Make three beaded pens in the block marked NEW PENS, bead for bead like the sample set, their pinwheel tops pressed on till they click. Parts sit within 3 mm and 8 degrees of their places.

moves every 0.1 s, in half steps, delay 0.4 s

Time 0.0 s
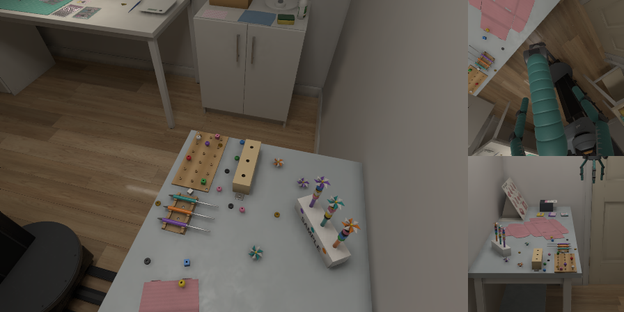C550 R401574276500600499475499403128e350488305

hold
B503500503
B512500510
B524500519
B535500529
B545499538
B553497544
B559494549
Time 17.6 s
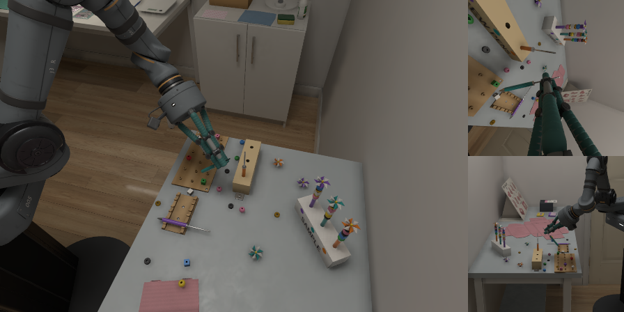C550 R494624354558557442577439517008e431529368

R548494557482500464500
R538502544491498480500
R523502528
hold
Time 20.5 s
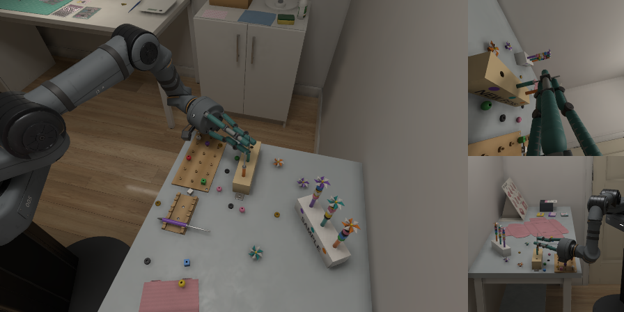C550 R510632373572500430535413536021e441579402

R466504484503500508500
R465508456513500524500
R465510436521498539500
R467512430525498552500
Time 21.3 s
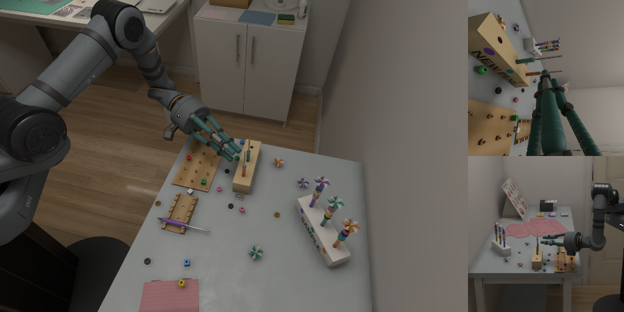C550 R498634363570528434556422527021e436557396

R476520444535488559500
R481518451534486552500
R483516457532486547500
R482516461531486543500
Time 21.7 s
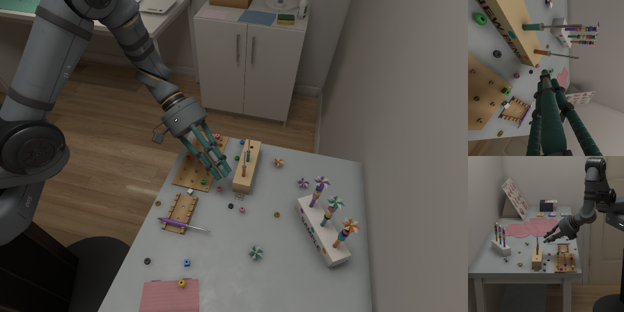C550 R492638350552569450584449517024e436533368

R486516462531486538500
R486516459530486535500
R482520452530486532500e528512402
R472526440530486529500
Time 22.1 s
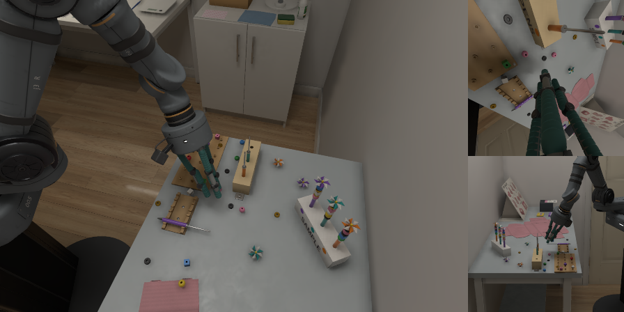C550 R488641341529591470595475517024e436526349

R468526438525490521500
R475518454513494510500
R484510473
R494504489
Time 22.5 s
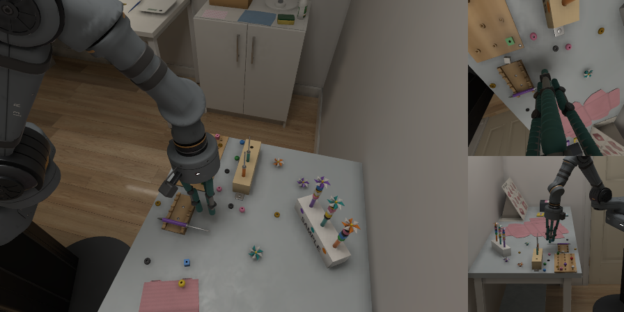C550 R482646329504600494597497525024e442527325

hold
hold
hold
R500514500
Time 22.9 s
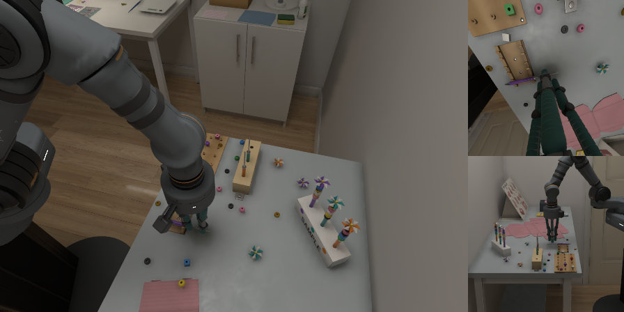C550 R479649322500600500596500528024e443527318

R501528499
R501532499
R500524500500500500476
R500512500
hold
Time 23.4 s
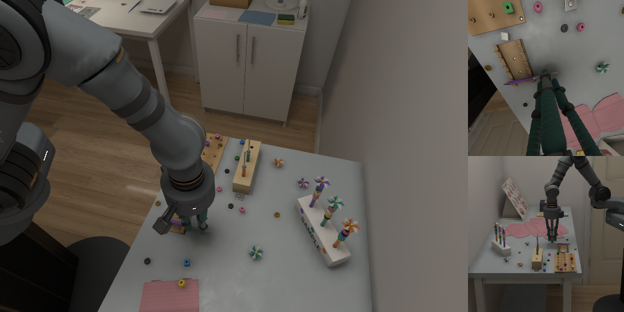C550 R479651322500600500596500528024e445529318

hold
hold
hold
hold
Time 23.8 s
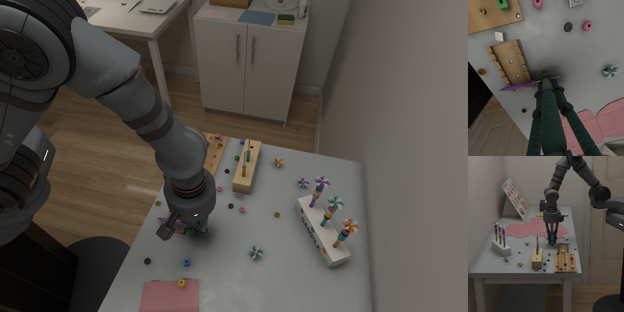C550 R479655322500600500596500528012e447531318

hold
R500496500
R499482501
R499462507
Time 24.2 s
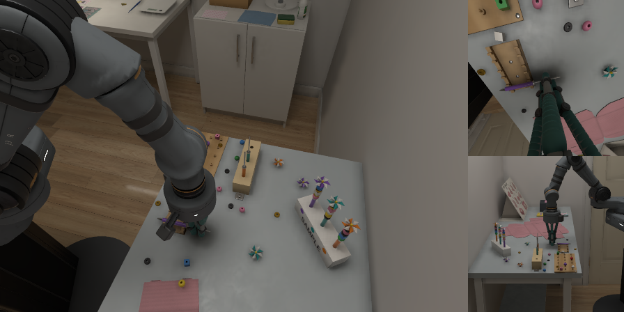C550 R479655322500600500596500528008e447531318

R496440527497500497500
R494428547491504492500
R494430561480510481500
R497438567470514471500
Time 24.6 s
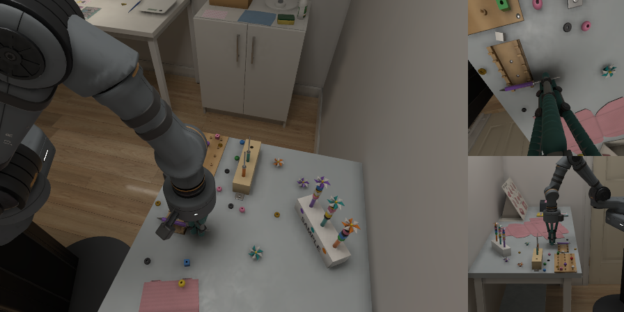C550 R479652322500600500596500528008e444528318

R504448565465516464500
R510458562465518461500
R515464559465518458500
R523464563464518451500
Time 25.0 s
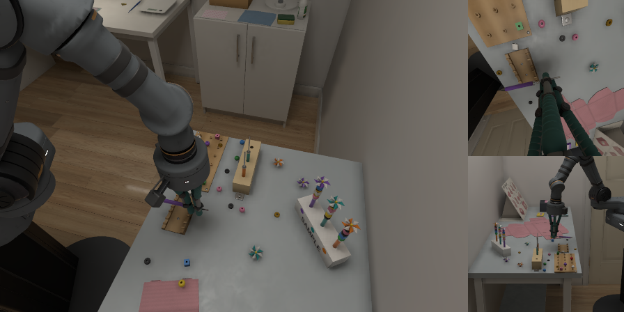C550 R478637333511599490597491523008e429520330

R530462573462516441500
R536464578462514439500
R541470578463512437500
R548476574466510437500
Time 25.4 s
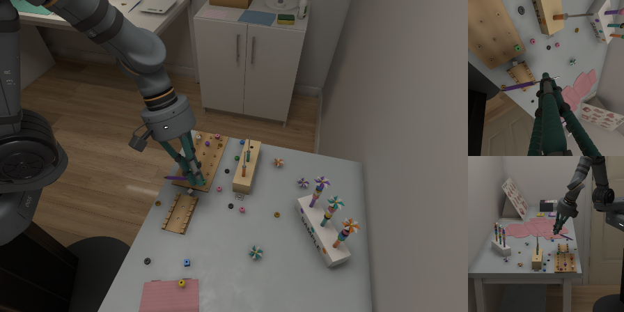C550 R480628346535586464594468516008e423520352

R555480572467508436500
R562486574469504437500
R570490572472500443500
R575496566479498458500
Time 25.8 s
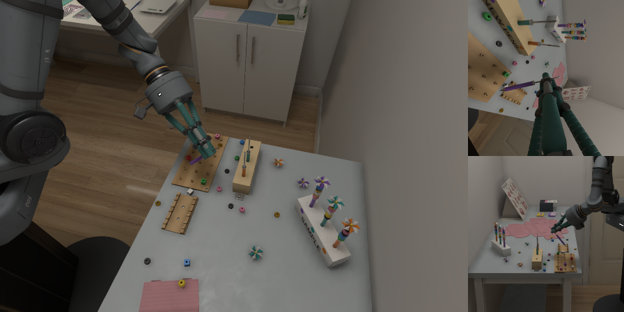C550 R488621362561552439574435519008e427535385

R573498556487498473500
R560498541494496486500
R539500526
R520500514
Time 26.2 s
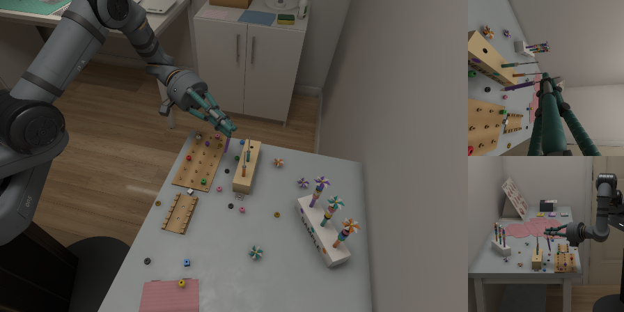C550 R501618378570509429543416532008e434563405

hold
hold
hold
R501512499
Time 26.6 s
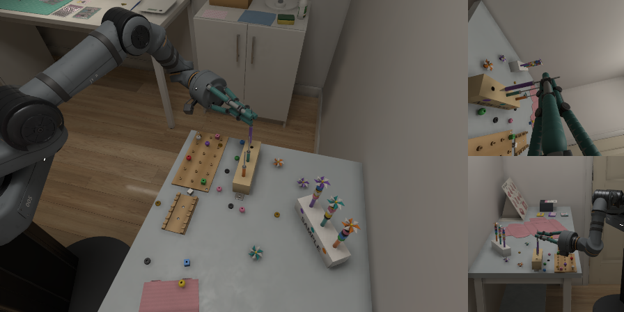C550 R512618386571500430535413535008e437572406

R501524501
R501530501
R501530501
R500532500
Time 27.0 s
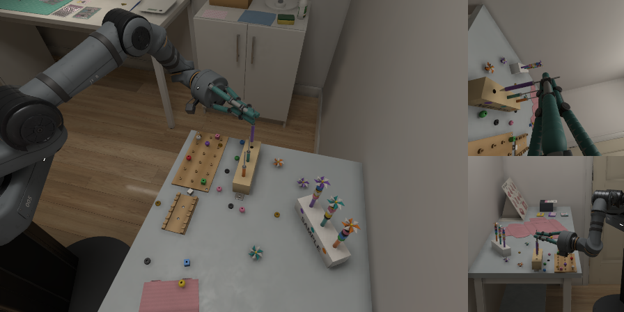C550 R513618386572500431535413536008e437572406

R500534500
R500534500
R500530500
R500518500
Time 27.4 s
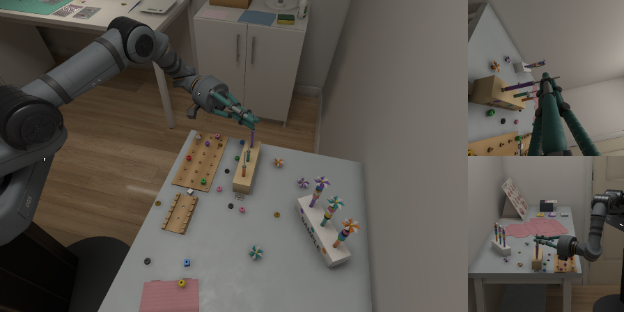C550 R513624386572500430535413536008e438579407

hold
hold
R500500500499500501513
hold
